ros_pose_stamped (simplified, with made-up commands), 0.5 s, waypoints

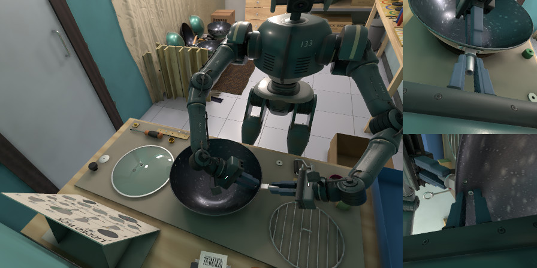R 576 -4 87, -18 84 -50, 30 -44 -85, 15. L 580 67 105, 1 -91 -42, -100 0 -1, 14. Base. Camera 1004 55 748, -63 -35 -69, -40 91 -10
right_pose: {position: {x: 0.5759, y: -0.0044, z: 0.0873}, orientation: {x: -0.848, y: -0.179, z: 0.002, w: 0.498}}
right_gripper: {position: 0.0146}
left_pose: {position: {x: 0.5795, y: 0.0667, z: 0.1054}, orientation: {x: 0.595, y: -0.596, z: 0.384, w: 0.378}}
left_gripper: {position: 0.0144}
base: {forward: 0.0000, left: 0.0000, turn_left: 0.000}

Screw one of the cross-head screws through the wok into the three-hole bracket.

right_pose: {position: {x: 0.5784, y: -0.0060, z: 0.0823}, orientation: {x: -0.799, y: -0.382, z: -0.131, w: 0.445}}
right_gripper: {position: 0.0150}
left_pose: {position: {x: 0.5793, y: 0.0654, z: 0.1046}, orientation: {x: 0.596, y: -0.594, z: 0.382, w: 0.381}}
left_gripper: {position: 0.0000}
base: {forward: 0.0000, left: -0.0002, turn_left: 0.000}
